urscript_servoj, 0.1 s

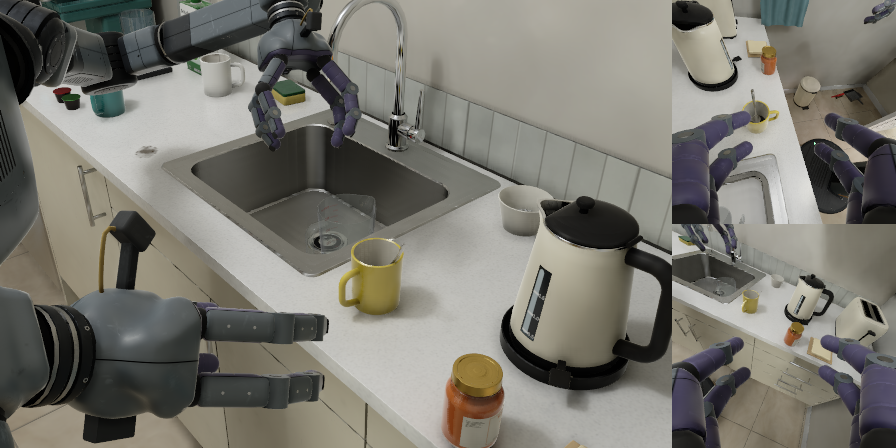R joints -17 51 38 126 -78 77 -147, 497 -253 300, 49 68 -54, 87 -40 29, 97, tips 22 -60 176, 22 56 176, -22 56 176, -22 -56 176. L joints -20 62 34 120 -71 83 -127, 479 265 255, 26 -68 -69, -85 -50 16, 93, tips 22 60 176, 22 -52 176, -22 -52 176, -22 52 176. Torso joints 697. Camera 605 -675 691, -8 84 -53, 100 9 0
servoj([-0.2953, 0.8935, 0.6584, 2.2056, -1.3575, 1.3456, -2.5573]) # right
rq_move(91) # right
set_thumb([0.022, -0.060, 0.176]) # right
set_index([0.022, 0.056, 0.176]) # right
set_middle([-0.022, 0.056, 0.176]) # right
set_ring([-0.022, -0.056, 0.176]) # right
servoj([-0.3421, 1.0884, 0.5922, 2.0884, -1.2393, 1.4506, -2.2198]) # left
rq_move(98) # left
set_thumb([0.022, 0.060, 0.176]) # left
set_index([0.022, -0.052, 0.176]) # left
set_middle([-0.022, -0.052, 0.176]) # left
set_ring([-0.022, 0.052, 0.176]) # left
set_torso([0.697])

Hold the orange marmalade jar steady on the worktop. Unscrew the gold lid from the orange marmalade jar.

servoj([-0.3082, 0.8678, 0.5800, 2.2308, -1.4390, 1.2257, -2.4884]) # right
rq_move(105) # right
set_thumb([0.022, -0.059, 0.176]) # right
set_index([0.022, 0.050, 0.176]) # right
set_middle([-0.022, 0.050, 0.176]) # right
set_ring([-0.022, -0.050, 0.176]) # right
servoj([-0.2594, 1.2076, 0.3755, 2.0851, -1.2512, 1.2674, -2.2133]) # left
rq_move(121) # left
set_thumb([0.022, 0.051, 0.176]) # left
set_index([0.022, -0.047, 0.176]) # left
set_middle([-0.022, -0.047, 0.176]) # left
set_ring([-0.022, 0.047, 0.176]) # left
